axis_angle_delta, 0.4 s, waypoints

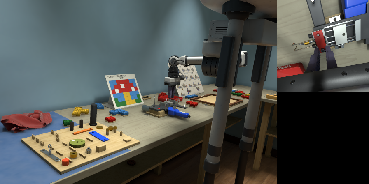R 632 -210 90, 0 0 -100, -5 100 0, 15. Base. Camera -254 925 397, 71 -68 -20, -68 -73 7

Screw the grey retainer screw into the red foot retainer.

position: 0.0 0.0 0.0; rotation: 0.00 0.00 -1.00 5.9; gripper: 0.0
base: 0.0 0.0 0.0
